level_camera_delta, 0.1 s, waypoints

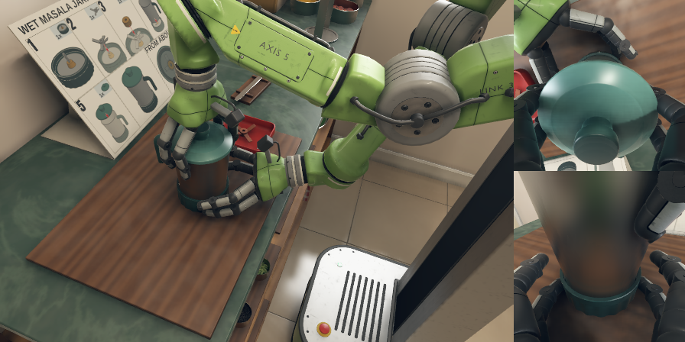R -52 525 478, -96 27 -1, -1 -1 100, 118, tips 18 -67 147, 18 67 147, -18 54 149, -18 -52 149. L -68 446 478, 0 100 2, -67 2 -75, 87, tips 19 50 146, 18 -52 146, -18 -52 146, -18 50 146. Base. Camera 568, 5 71 70, 100 -7 0

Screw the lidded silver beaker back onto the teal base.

R499500499500500501499t500500501i500500500m500471500r500528499 L503512498498522500485t499465496i500561482m500559482r500443483 B500500500
